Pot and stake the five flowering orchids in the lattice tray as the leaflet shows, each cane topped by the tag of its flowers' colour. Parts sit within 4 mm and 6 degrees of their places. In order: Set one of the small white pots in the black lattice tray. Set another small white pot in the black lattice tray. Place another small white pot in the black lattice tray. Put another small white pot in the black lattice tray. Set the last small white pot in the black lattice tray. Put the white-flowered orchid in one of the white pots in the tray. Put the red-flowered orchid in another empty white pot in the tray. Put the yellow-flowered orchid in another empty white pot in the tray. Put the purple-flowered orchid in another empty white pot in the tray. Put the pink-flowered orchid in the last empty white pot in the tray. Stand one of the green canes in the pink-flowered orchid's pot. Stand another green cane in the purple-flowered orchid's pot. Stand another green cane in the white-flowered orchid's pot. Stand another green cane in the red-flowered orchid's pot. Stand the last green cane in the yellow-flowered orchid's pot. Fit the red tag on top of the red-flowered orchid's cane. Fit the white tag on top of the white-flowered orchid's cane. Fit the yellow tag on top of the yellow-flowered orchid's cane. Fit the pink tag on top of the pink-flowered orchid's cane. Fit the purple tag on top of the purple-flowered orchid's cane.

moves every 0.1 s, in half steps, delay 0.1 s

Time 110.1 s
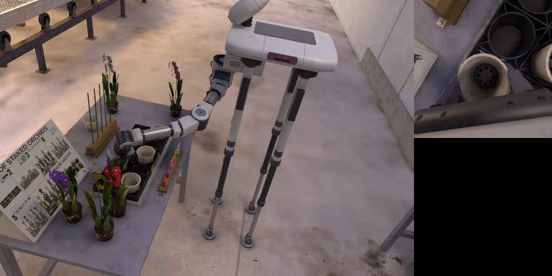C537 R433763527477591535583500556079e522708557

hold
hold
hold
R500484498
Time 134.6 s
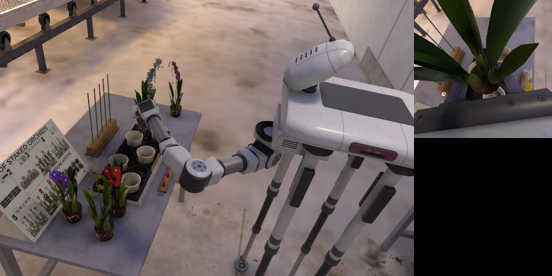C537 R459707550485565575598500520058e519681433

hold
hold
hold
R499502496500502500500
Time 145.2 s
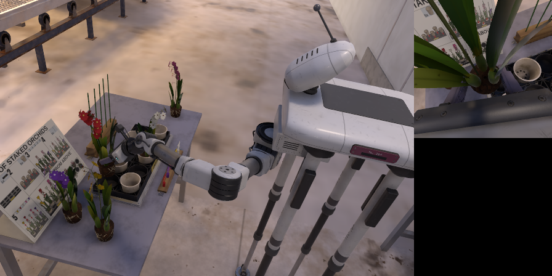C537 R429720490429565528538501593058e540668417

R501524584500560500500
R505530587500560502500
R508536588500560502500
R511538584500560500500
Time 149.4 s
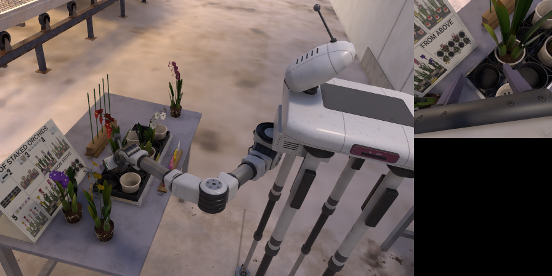C537 R429736494448575542563500578076e533679419

R472492447493440493500e490428529
R472492445497440495500e493446525
R474492439500438500500e494464519
R476492438503440507500e497498504
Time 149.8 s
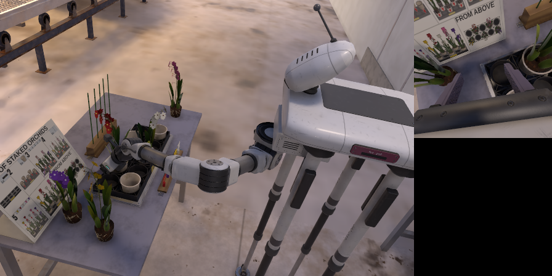C537 R424735484439577518530501596080e531668423

R477490434501440513500e499514496
R482492431501442516500
R487494432498442520500
R499500434496442522500
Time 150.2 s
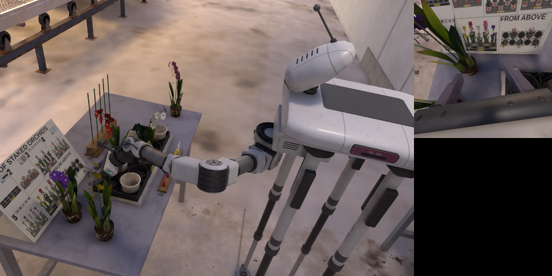C537 R420732468429569486482501598080e531669423

R512506443494442519500
R523512448492442517500
R532518455491440512500
R541524461492440511500e465516532
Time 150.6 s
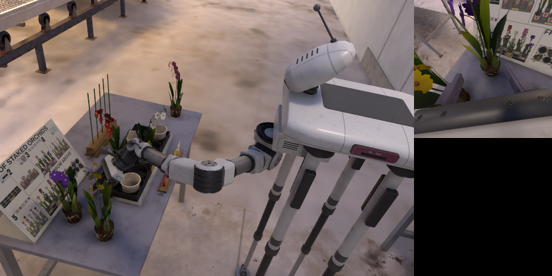C537 R423734458431559458448500585080e528671425

R550530465492440509500e461510539
R555532469493440507500e461514541
R561534472491440504500e461528539
R560534478494444501500e467538532
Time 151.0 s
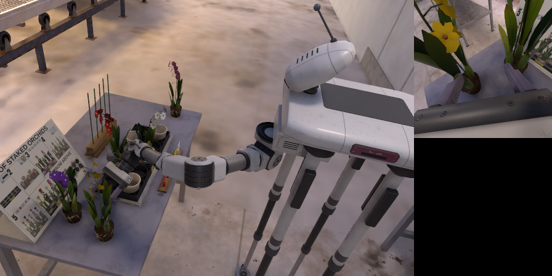C537 R433739451452552430417499556080e521674432

R552530484494452501500e471526533
R539522490496466499500e481512525
Re491502512
hold
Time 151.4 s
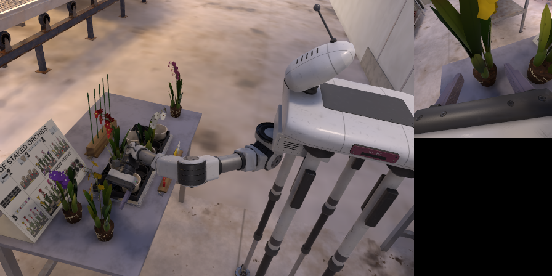C537 R443745448475549417404500529080e515679438

hold
R493516476
R484532450
R479540434
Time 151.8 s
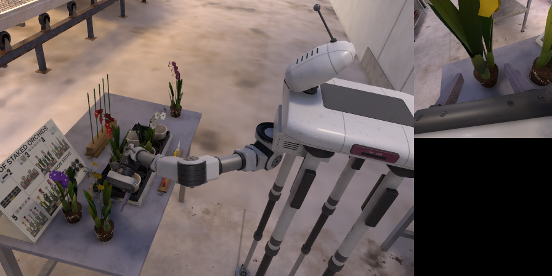C537 R442747445475549417404500529080e515680437

R479540434
R483532445500500500500
R488526461500500500460
R492514478500500500460
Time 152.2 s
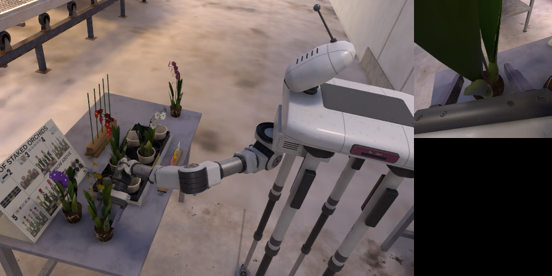C537 R438754433475549417404500528080e517684434

R498506489500500500460
hold
R500500500
R500500500500500500460
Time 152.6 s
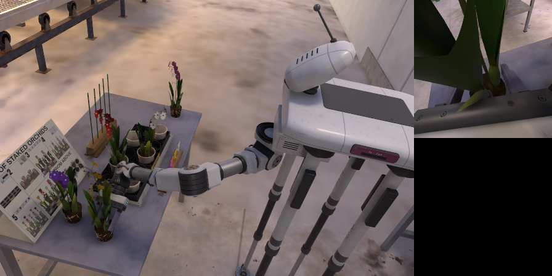C537 R437755430475549417404500529059e517685433

R500500500500500500490
R500500500500500500490
R500500500500500500490
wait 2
R498472502500502500500
R493444505500506500500
R483426513500514502500
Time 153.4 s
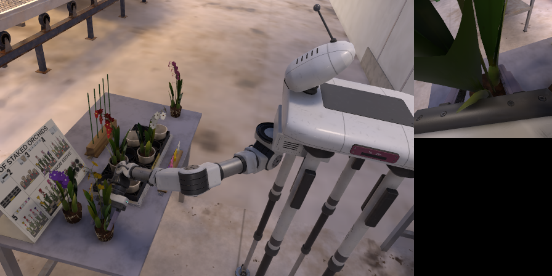C537 R437752431474549417405500530058e518682433

R472426525500524502500
R462424537500536500500
R454420546500546500500
R446420552500554500500
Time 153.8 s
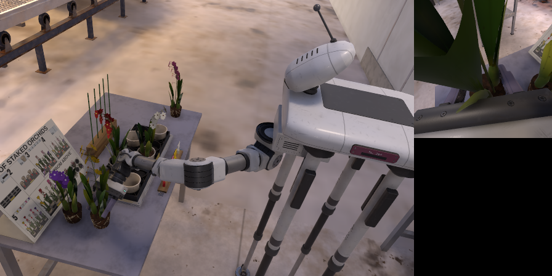C537 R432738435461549422411500545058e521674432

R443422558500558500500
R440426561500560500500e530468482
R444428564500560500500e530486475
R448432565502560500500e528496473
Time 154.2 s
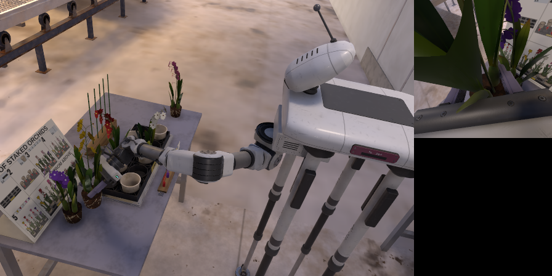C537 R418720449431549447439501580058e528664428

R452436566502560500500e524512470
R458442567500560502500e519514475
R465448570500560502500e516506483
R477454573500560500500e511516484
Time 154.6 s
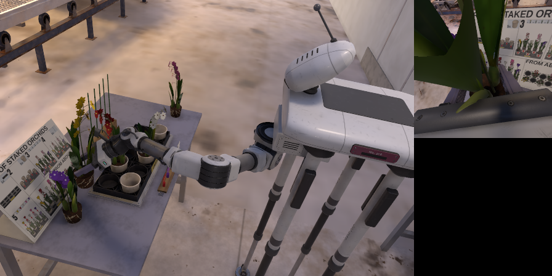C537 R409707462415549480478501598058e532665423

R487460575502560500500e509514488
R501474576502560500500e508504491
R514486579502560500500e507500493
R531504576500560500500e507518487
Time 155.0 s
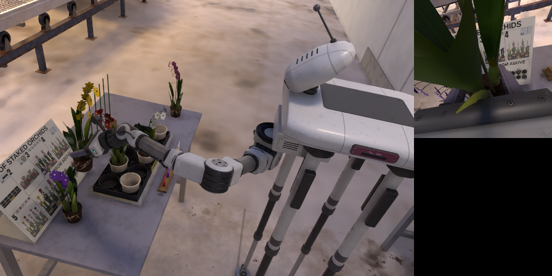C537 R407701479415550518521502598058e534666421

R545518570500560500500e505554476
R553530560502560498500e502596470
R557536549502560498500
R561542539502560500500
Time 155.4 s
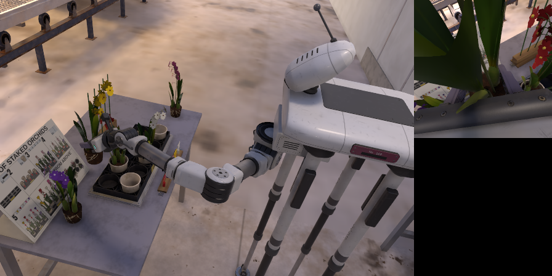C537 R415704491428551547556502583058e535676417

R565546532502562500500
R568550526500562498500
R569552522500562498500
R570554517500560498500
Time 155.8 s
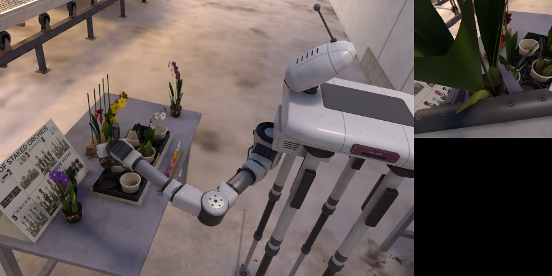C537 R428713498455551573586501551058e534699416

R573556513500560498500
R574556509500562498500
R571556504500560498500
R563550503500552498500
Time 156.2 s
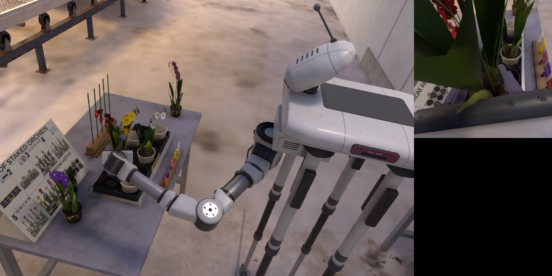C537 R443724501490551585599501511058e532711420

R551540500500542498500
R531522500500524498500
hold
hold
